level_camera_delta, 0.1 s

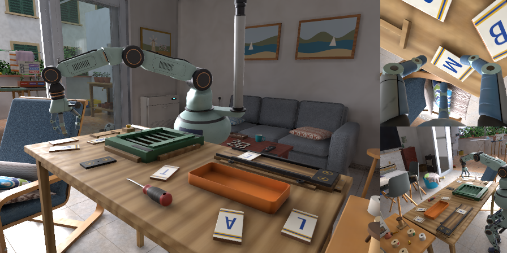R -554 266 1085, 12 99 12, -67 17 -72, 76, tips 0 -46 146, 39 23 147, -40 23 147. Base. Camera 319, 1 21 98, 100 -3 0

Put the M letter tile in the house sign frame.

R501509499500501500499i500500500m500500500 B500500500
